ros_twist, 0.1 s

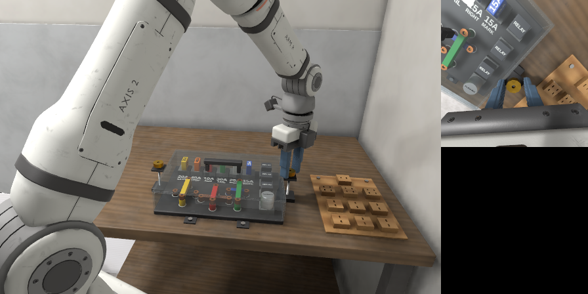R 577 -160 80, -1 0 -100, 92 -39 -1, 33. Base. Camera -94 -317 458, 80 42 -43, 47 -88 1

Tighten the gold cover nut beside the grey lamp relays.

twist: {linear: {x: 0.009, y: 0.001, z: 0.000}, angular: {x: 0.02, y: -0.06, z: 1.94}}
gripper: {position: 0.033}
cmd_vel: {linear: {x: 0.000, y: 0.000}, angular: {z: 0.00}}
